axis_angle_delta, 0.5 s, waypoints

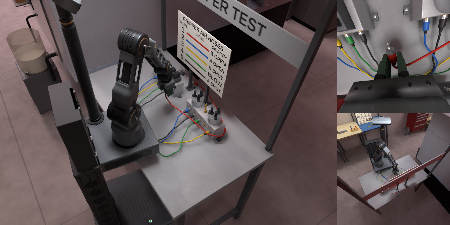R 359 183 137, 18 0 -98, 17 -99 3, 18. Base. Camera -83 -848 1227, 26 61 -75, 92 -40 0

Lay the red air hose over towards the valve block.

position: 0.0 -0.4 0.1; rotation: -0.94 -0.33 0.02 0.7; gripper: 0.0
base: 0.0 0.0 0.2
